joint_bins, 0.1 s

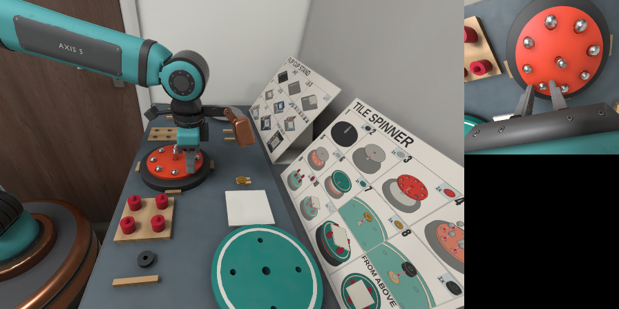R joints 29 9 93 0 78 -9, 659 -338 65, 0 0 -100, 35 94 0, 30. Base. Camera 526 -763 422, 41 69 -59, 88 -46 7

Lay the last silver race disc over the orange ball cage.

127 126 127 132 127 134 70 128 128 128
